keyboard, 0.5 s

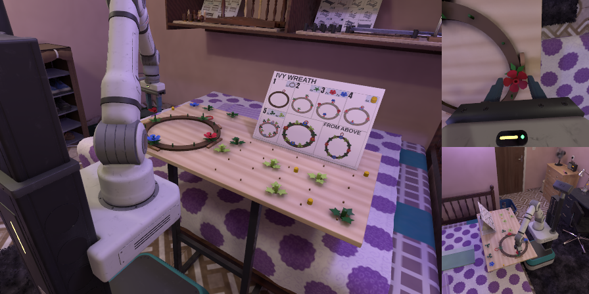R -288 413 1121, 0 100 0, -82 0 57, 53. Base. Camera 506, 2 47 88, 100 -4 0

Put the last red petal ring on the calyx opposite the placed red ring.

> f12 x6
